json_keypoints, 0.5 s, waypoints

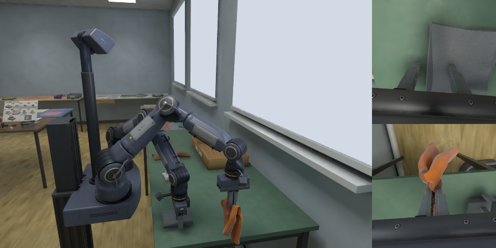R 518 -400 181, 0 1 -100, -100 0 0, 4. L 340 -254 25, 0 5 -100, 0 100 5, 48. Base. Camera 198 -1098 688, 19 95 -25, 98 -20 0
{"right": {"points": [517.6, -400.5, 301.1, 529.6, -400.0, 181.2, 506.0, -399.9, 181.1]}, "left": {"points": [339.9, -259.5, 144.5, 340.3, -219.8, 26.3, 340.2, -288.0, 23.1]}, "base": [0.0, 0.0, 0.000]}

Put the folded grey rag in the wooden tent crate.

{"right": {"points": [517.7, -400.7, 301.1, 529.2, -400.1, 181.1, 506.6, -400.0, 181.1]}, "left": {"points": [338.9, -260.5, 134.5, 339.2, -219.6, 16.7, 339.1, -287.9, 12.8]}}
